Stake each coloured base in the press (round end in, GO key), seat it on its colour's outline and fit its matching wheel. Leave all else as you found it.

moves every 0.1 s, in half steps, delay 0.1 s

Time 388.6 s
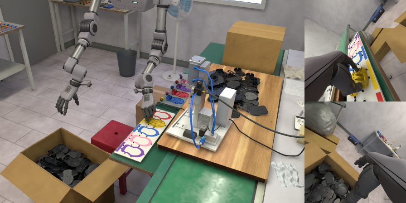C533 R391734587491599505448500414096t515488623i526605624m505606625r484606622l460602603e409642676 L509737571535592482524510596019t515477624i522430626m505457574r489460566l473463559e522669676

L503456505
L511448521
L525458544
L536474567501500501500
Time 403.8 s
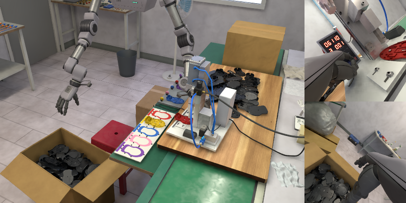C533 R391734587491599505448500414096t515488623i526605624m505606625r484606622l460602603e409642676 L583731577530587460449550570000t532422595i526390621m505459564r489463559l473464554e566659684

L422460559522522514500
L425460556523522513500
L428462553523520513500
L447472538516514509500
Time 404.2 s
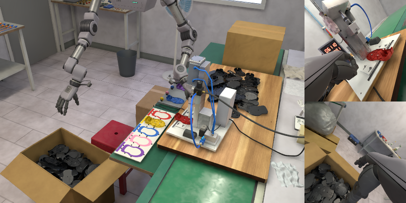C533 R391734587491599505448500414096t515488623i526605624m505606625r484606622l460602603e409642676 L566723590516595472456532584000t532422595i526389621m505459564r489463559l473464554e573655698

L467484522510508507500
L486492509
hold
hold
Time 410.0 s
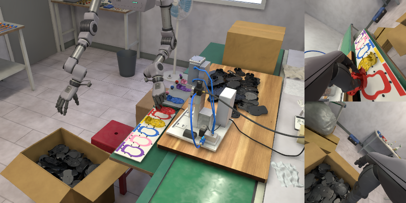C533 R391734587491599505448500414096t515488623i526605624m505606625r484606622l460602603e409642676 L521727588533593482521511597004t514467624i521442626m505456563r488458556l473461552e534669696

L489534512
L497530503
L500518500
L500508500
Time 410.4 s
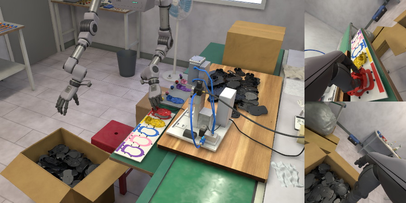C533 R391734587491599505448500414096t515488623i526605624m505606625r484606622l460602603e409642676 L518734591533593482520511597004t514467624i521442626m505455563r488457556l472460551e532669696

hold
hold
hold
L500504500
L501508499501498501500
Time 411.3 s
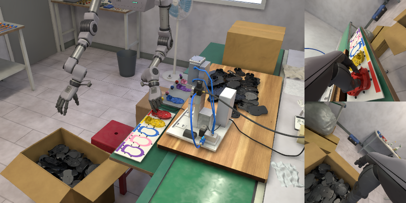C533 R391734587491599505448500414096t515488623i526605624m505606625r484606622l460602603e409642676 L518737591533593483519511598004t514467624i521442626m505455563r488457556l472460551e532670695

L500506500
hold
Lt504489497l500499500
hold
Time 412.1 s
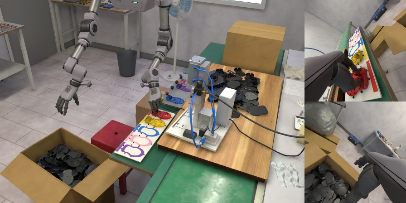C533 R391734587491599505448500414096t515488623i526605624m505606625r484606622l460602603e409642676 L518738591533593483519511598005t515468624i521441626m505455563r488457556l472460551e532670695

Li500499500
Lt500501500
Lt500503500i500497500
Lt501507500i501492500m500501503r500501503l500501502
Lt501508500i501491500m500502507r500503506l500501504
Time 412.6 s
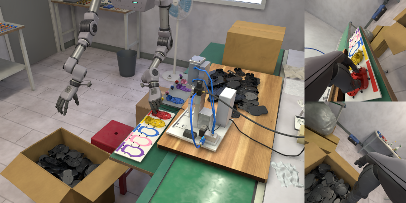C533 R391734587491599505448500414096t515488623i526605624m505606625r484606622l460602603e409642676 L518738591533593483519511598011t514472624i522437626m505455563r488457556l472461551e532670695

Lm500502507r500503506l500501506
Lt500505500m500501507r500502506l500501505
Lt501503500m500500505r500500505l500501504
Lt501503500
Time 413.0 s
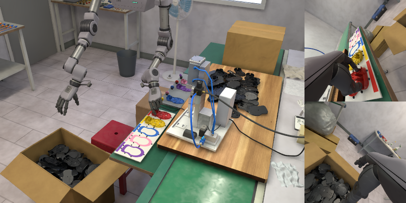C533 R391734587491599505448500414096t515488623i526605624m505606625r484606622l460602603e409642676 L518738591533593483519511598019t514478624i522431626m505457572r489460564l473462558e532670695

L500496500m500499502r500500502l500500502
L500486500
L502464504t500499500
L506446511t500497500
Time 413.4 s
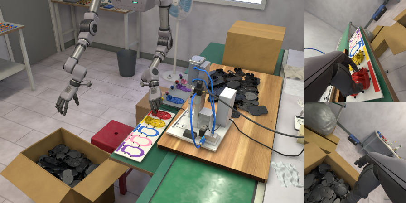C533 R391734587491599505448500414096t515488623i526605624m505606625r484606622l460602603e409642676 L518734591533593483519511598021t515480624i522431626m505456574r489460566l473462560e532669696

L520450534501500501500
L534464560
L545482581503502500500
L550490594503504500500
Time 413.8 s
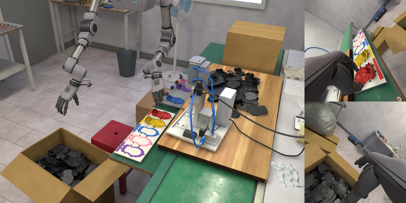C533 R391734587491599505448500414096t515488623i526605624m505606625r484606622l460602603e409642676 L525726603532593484520510598018t515477624i522431626m505456574r489460566l473462560e540666709

L553494596501504501500
L553494593501504501500
L550496591
L547496585503502500500
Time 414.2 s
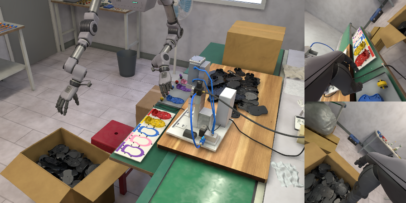C533 R391734587491599505448500414096t515488623i526605624m505606625r484606622l460602603e409642676 L536725623531594484522509597018t515477624i522431626m505456574r489460566l473462560e554656726

L535502563
L522508536
L508512515
L502512504
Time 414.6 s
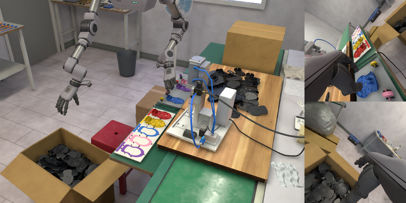C533 R391734587491599505448500414096t515488623i526605624m505606625r484606622l460602603e409642676 L541726633531594485523508597018t515477624i522431626m505456574r489460566l473462560e560650732

L500510500
hold
L500502500
hold
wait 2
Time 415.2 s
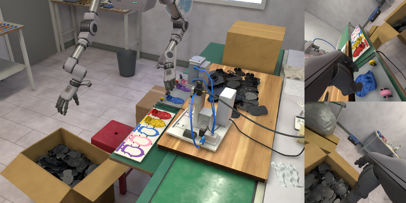C533 R391734587491599505448500414096t515488623i526605624m505606625r484606622l460602603e409642676 L541727633531594485523508597018t515477624i522431626m505456574r489460566l473462560e560650732

L503526500500502500500t500498500i500505499
L504552498t500496500i500507499
L504554498501502501500
L503542500t500496500i500504500
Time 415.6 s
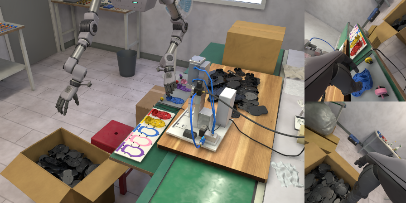C533 R391734587491599505448500414096t515488623i526605624m505606625r484606622l460602603e409642676 L542735633531594485524508597012t515474624i522436625m505456574r489460566l473462560e559652729

L503522500t500497500i500503500
Lt500497500i500503500
Lt500496500i500504500
L500500500i500504500
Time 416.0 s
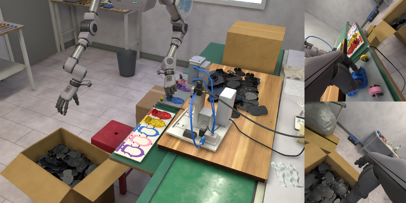C533 R391734587491599505448500414096t515488623i526605624m505606625r484606622l460602603e409642676 L542738632530594485524508597007t515470624i522440625m505456574r489460566l473462560e559653727

Lt500496500i500504500
Lt500498499i500502499
L500496500t500494498i499505498m500500499r500500499l500500499
L499490501t501490497i499509496m500500497r500500497l500500497
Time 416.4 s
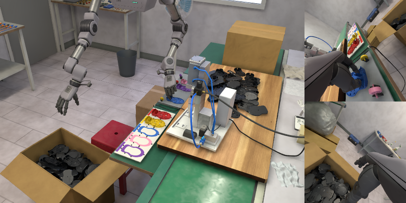C533 R391734587491599505448500414096t515488623i526605624m505606625r484606622l460602603e409642676 L542738632530594485524507597005t515469624i521441625m505456574r489460566l473462560e559653728

L490474505t501490497i499510496
L482458508t502490497m500500497r500500497
L469446504499500499500m500500497r500500497l500500498
L460446494499502499500m500500497l500500498
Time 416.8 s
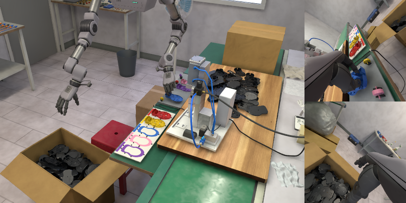C533 R391734587491599505448500414096t515488623i526605624m505606625r484606622l460602603e409642676 L538730634530594485524508597004t514468624i521442625m505456570r489460562l473462556e556652732

L454460467499502499500m500500497r500500497l500500498
L454476437497504497500m500500497r500499497l500500498
L453486415496504499500
L455492406496504499500m500500497r500499498l500499498
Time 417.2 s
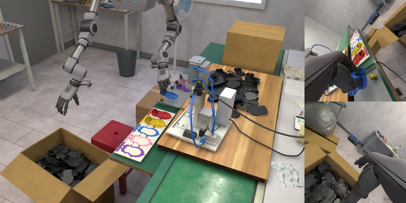C533 R391734587491599505448500414096t515488623i526605624m505606625r484606622l460602603e409642676 L529724622531593482527509596004t515468624i521442625m505456566r488459558l473462554e547658727

L469496405
L487498407499502499500m500500497r500499498l500499498
L505498405499502499500
L518498406
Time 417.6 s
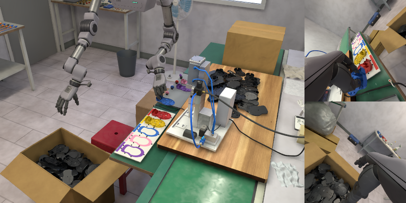C533 R391734587491599505448500414096t515488623i526605624m505606625r484606622l460602603e409642676 L525723601531593480528510595004t515468624i521442625m505456563r488458556l473461552e543666709

L526498408m500499499r500499499l500499499
L529498408
L531500409
L532502416
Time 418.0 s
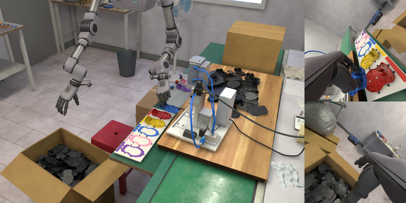C533 R391734587491599505448500414096t515488623i526605624m505606625r484606622l460602603e409642676 L531723582531593480529510595004t515468624i521442625m505455562r488457555l472460551e547667690

L540504431
L547508448
L552510460
L545508471
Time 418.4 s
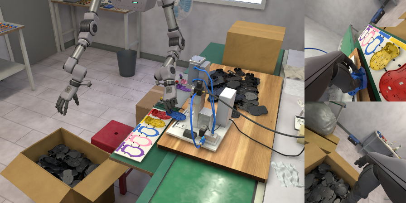C533 R391734587491599505448500414096t515488623i526605624m505606625r484606622l460602603e409642676 L540725569531593480529510595004t515468624i521442625m505455562r488457555l472460551e552665678

L532506480
L516502491
hold
L500500500
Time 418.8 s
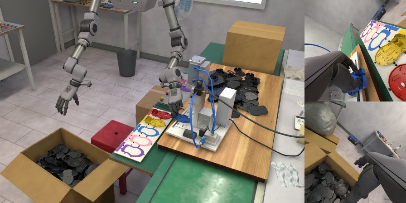C533 R391734587491599505448500414096t515488623i526605624m505606625r484606622l460602603e409642676 L545726567531593480529511595004t515468624i521442625m505455562r488457555l472460551e554663676

hold
hold
L505500497499500499500t503490498i499510497l500499500
L511502494
L518502489497500497500
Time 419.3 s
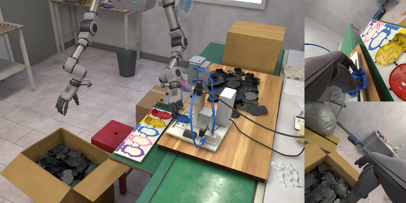C533 R391734587491599505448500414096t515488623i526605624m505606625r484606622l460602603e409642676 L546726566532593480529511595004t515468624i521442625m505455562r488457555l472460551e554663675

L521504489
L515504492
L510504495
hold
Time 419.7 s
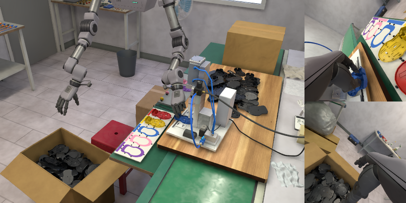C533 R391734587491599505448500414096t515488623i526605624m505606625r484606622l460602603e409642676 L549727564533592479529512595004t515468624i521442625m505455562r488457555l472459551e555663674

hold
L500500500
hold
Lt502493498i499508497
Lt501497499i500503499
Lt500501500i500499500
hold
Lt500501500i500499500
Lt500501500i500499500
Lt500503500i500497500
Lt500506500i500494500m500501503r500501503l500501502
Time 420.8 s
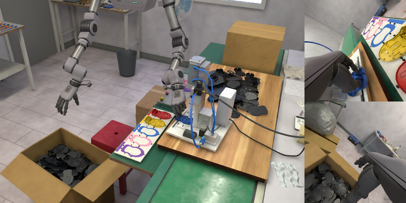C533 R391734587491599505448500414096t515488623i526605624m505606625r484606622l460602603e409642676 L550727564533592479529512595008t515470624i522439626m505455562r488457555l472459551e555663673

Lt500507500m500502507r500501505l501502505
Lt500507500m500502508r500501506l501503505
Lm500501507r500501505l500502506
L500496500m500499505r500501505
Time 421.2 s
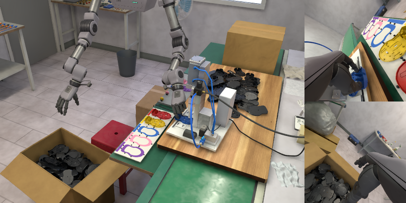C533 R391734587491599505448500414096t515488623i526605624m505606625r484606622l460602603e409642676 L550727564533592479529512595016t515476624i522434626m505457570r488459561l473462556e555663673

L499488501m500499504r500501504l500500503
L496474504t500499501r500501503
L492462512503500500500t500496500
L481464524506504503500
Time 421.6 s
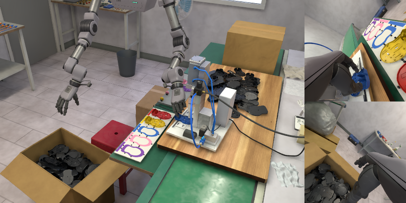C533 R391734587491599505448500414096t515488623i526605624m505606625r484606622l460602603e409642676 L549721565533592479529511595017t515477625i522434626m505456574r489460566l473462559e558662675

L472474534507506504500t500497500
L476486530506504503500
L484492518504502501500
hold
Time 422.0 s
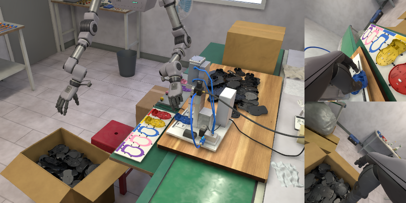C533 R391734587491599505448500414096t515488623i526605624m505606625r484606622l460602603e409642676 L544718571531593482532508595014t515474625i522434626m505456574r489460566l473462559e560662679

hold
hold
Li500499500
Lt515494500i501487501m500500505r500500502
Lt539476492i504464498m500489532r500501516l500501506
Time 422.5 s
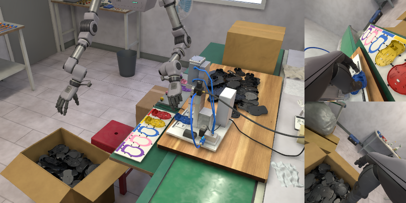C533 R391734587491599505448500414096t515488623i526605624m505606625r484606622l460602603e409642676 L544718571530594482532508595014t517473625i522431626m505457575r489460566l473462559e560662679

Lt550457477i506438483m500446551r499475547l499493528
Lt537443461i506440474m500402530r494424548l492457544
Lt503441456i505459475m500401496r492402520l484421524
Lt489461470i502482485r492417485l484422498
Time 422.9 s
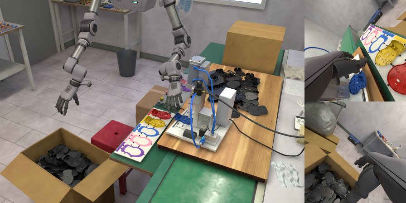C533 R391734587491599505448500414096t515488623i526605624m505606625r484606622l460602603e409642676 L544718571530594482532508595035t571416589i529364604m505369620r484396621l466425605e560662679

Lt491485489i500497497m500487491r497469485l491460488
Lt494499501i499505505m500509507r499493494l498491493
Lt495508510i499512511m500556522r502521513l502507505
Lt488514515i498520515m500597495r507574511l509543513
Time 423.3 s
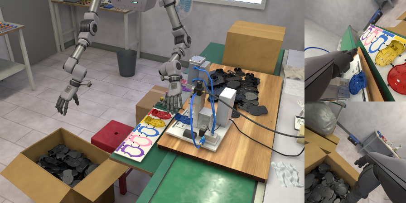C533 R391734587491599505448500414096t515488623i526605624m505606625r484606622l460602603e409642676 L544718571530594482532508595021t558401580i529364605m505367618r481366607l457385593e560662679

Lt479519515i498522515m500594455r508599474l516575490
Lt480517512i498517510m500555439r506576442l514570460
Lt487510505i499512506m500514457l507539454
hold
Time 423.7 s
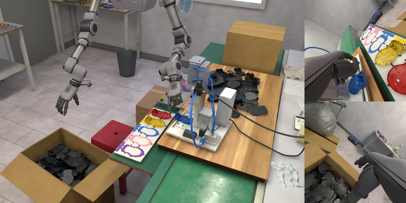C533 R391734587491599505448500414096t515488623i526605624m505606625r484606622l460602603e409642676 L544718571531594482532508595000t536421596i527387620m505460569r489463566l473464565e560662679

Lt497501499m500500495r500499493
L501500501i500501500l500499495
L506502505497496503500
L513504509495492506500
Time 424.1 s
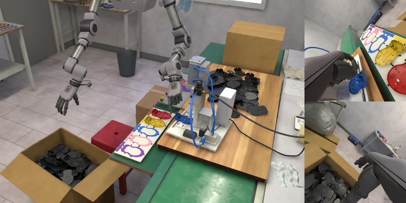C533 R391734587491599505448500414096t515488623i526605624m505606625r484606622l460602603e409642676 L544718571530594482530509595000t533422595i526390621m505460564r489463559l473464556e560661680

L526508518490484508500
L538510526485474511500
L543514533482470514500
L544514534482470514500
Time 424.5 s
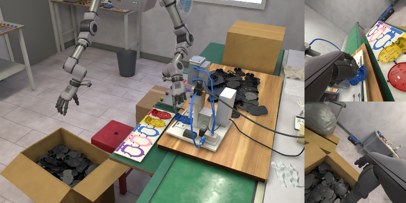C533 R391734587491599505448500414096t515488623i526605624m505606625r484606622l460602603e409642676 L551720576526594478513519597000t533422595i526390621m505460564r489463559l473464555e565659686

L546516533482470514500
L546514533481470515500
L546514533481470515500
L546514533481468515500
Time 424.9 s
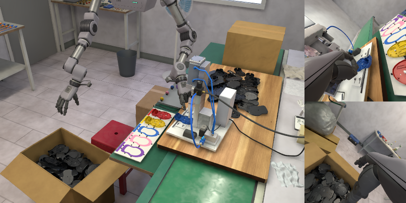C533 R391734587491599505448500414096t515488623i526605624m505606625r484606622l460602603e409642676 L561723583522593471490532594000t533422595i526390621m505460564r489463559l473464555e571656692

L543514533482468517500
L544516532484468515500
L547516523482470511500
L547518507482470508500
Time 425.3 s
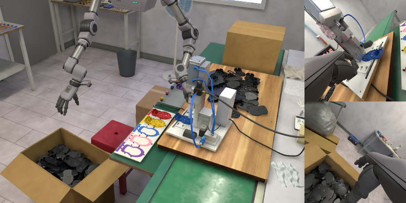C533 R391734587491599505448500414096t515488623i526605624m505606625r484606622l460602603e409642676 L571726589521591463465542584000t533422595i526390621m505460564r489463559l473464555e573654696

L550524478483472504500
L552528448486474498500
L553528432487476494500
L553526432488478492500
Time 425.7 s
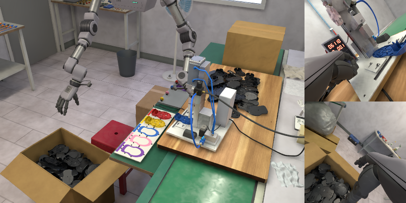C533 R391734587491599505448500414096t515488623i526605624m505606625r484606622l460602603e409642676 L582731580529586458450551570000t533422595i526390621m505460564r489463559l473464555e567659685

L548518449494486495500
L541508467497494497500
L532504480
L521502489
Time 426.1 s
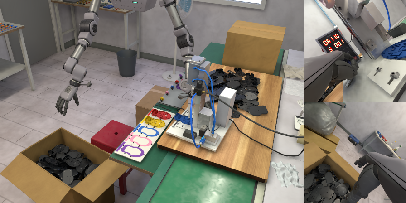C533 R391734587491599505448500414096t515488623i526605624m505606625r484606622l460602603e409642676 L591734572534584457447555565000t533422595i526390621m505460564r489463559l473464555e563659673

L510500492
L501500499
L486498509
L466494523504502501500
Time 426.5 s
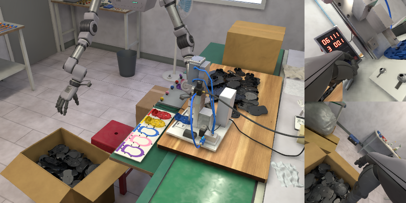C533 R391734587491599505448500414096t515488623i526605624m505606625r484606622l460602603e409642676 L591734572534584457447555565000t533422595i526391621m505460564r489463559l473464555e563659673

L443484540512508505500
L428472553518514510500
L425464559521518513500
L424460558522520514500
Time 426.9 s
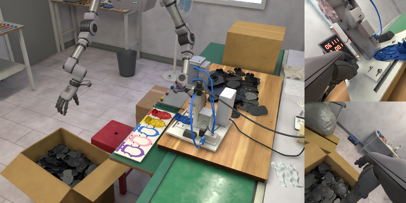C533 R391734587491599505448500414096t515488623i526605624m505606625r484606622l460602603e409642676 L577729582525590464451543575000t533422595i526390621m505460564r489463559l473464555e568658688

L424458555522522514500
L429460552522520514500
L447472538518514510500
L467484522510508507500
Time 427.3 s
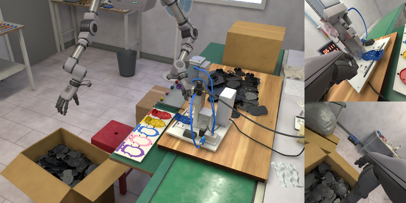C533 R391734587491599505448500414096t515488623i526605624m505606625r484606622l460602603e409642676 L562721594511596476458527587000t533422595i526390621m505460564r489463559l473464555e573654699

L486492509
L496496502501502501500
hold
hold
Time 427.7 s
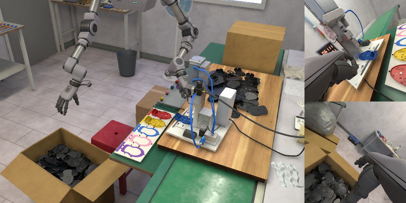C533 R391734587491599505448500414096t515488623i526605624m505606625r484606622l460602603e409642676 L560720595509597478460524588000t533422595i526390621m505460564r489463559l473464555e574654700

hold
Lt499507508i500500501m500500501
Lt497528523i500502502m500499503r500500501
Lt491562532i500504503m500498507r500499504l500500501
Lt486576522i499505502m500499506r500498506l500499503
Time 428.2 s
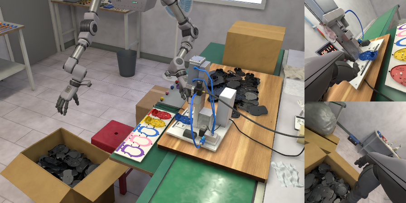C533 R391734587491599505448500414096t515488623i526605624m505606625r484606622l460602603e409642676 L560720595509597478460524588006t531446617i526391623m505459567r489462560l473464555e574654700

Lt485562508m500497507r500498506l500499504
Lt490538497i500502501r500498504l500499504
Lt495517496m500498503
hold
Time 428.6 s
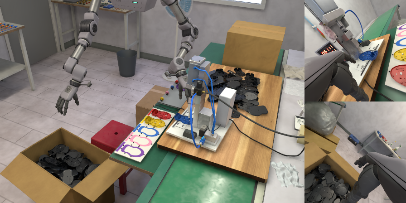C533 R391734587491599505448500414096t515488623i526605624m505606625r484606622l460602603e409642676 L560720595509597478460524588069t516509624i526394624m505457574r489460566l473463559e574654700

hold
L499500499500502497500t499496501i500501500
L495500493501504496500t499491501i499504501
L490498481503512494500t499488501i499507501
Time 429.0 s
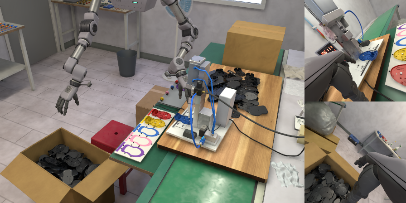C533 R391734587491599505448500414096t515488623i526605624m505606625r484606622l460602603e409642676 L559720594511597478461525589066t515508624i526397625m505456574r489460566l473463560e573654700

L484496470505520491500t500488501i499509501
L479496460508526488500t500489500i499510500
L476494455509530484500t500489500i499510500
L475494453509530484500t500489500i499511500
